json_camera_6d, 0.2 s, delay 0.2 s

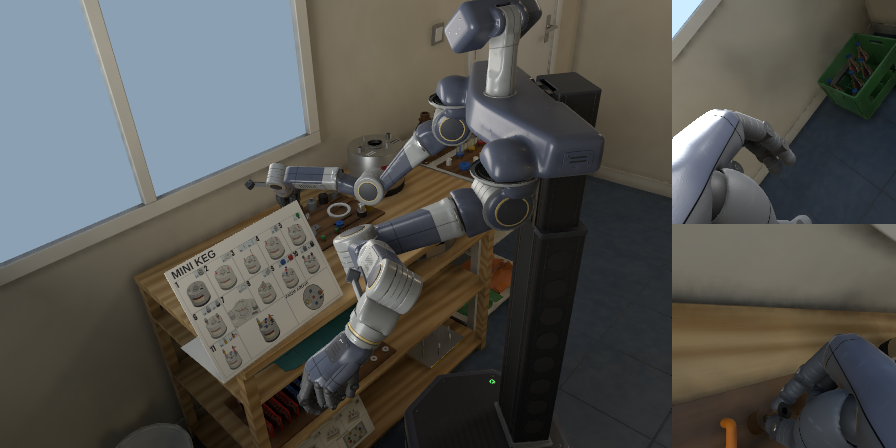R -171 -40 1875, 9 82 57, 4 -57 82, 0, tips 15 38 124, 16 55 126, 7 45 63, -10 42 57, -22 41 51. L -5 292 908, 9 85 52, 93 -26 27, 45, tips 15 -17 124, 24 -76 126, 7 -77 125, -10 -40 66, -21 -39 60. Base. Camera 979, -8 -85 -52
{"right": {"position": [-0.171, -0.040, 1.875], "rotation": [-0.995, 0.050, 0.081, 0.038, -0.572, 0.819], "gripper": 0.000, "thumb": [0.015, 0.038, 0.124], "index": [0.016, 0.055, 0.126], "middle": [0.007, 0.045, 0.063], "ring": [-0.010, 0.042, 0.057], "little": [-0.022, 0.041, 0.051]}, "left": {"position": [-0.005, 0.292, 0.908], "rotation": [-0.365, -0.461, 0.809, 0.927, -0.260, 0.270], "gripper": 0.045, "thumb": [0.015, -0.017, 0.124], "index": [0.024, -0.076, 0.126], "middle": [0.007, -0.077, 0.125], "ring": [-0.010, -0.040, 0.066], "little": [-0.021, -0.039, 0.060]}, "base": [0.000, 0.000, 0.000]}

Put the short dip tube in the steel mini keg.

{"right": {"position": [-0.175, -0.079, 1.852], "rotation": [-0.995, 0.051, 0.081, 0.038, -0.572, 0.819], "gripper": 0.000, "thumb": [0.016, 0.051, 0.120], "index": [0.018, 0.044, 0.121], "middle": [0.007, 0.044, 0.063], "ring": [-0.011, 0.042, 0.057], "little": [-0.022, 0.042, 0.050]}, "left": {"position": [-0.005, 0.293, 0.908], "rotation": [-0.365, -0.461, 0.809, 0.927, -0.260, 0.270], "gripper": 0.044, "thumb": [0.015, -0.017, 0.124], "index": [0.024, -0.076, 0.126], "middle": [0.007, -0.077, 0.125], "ring": [-0.010, -0.041, 0.065], "little": [-0.021, -0.040, 0.060]}, "base": [0.000, 0.000, 0.000]}
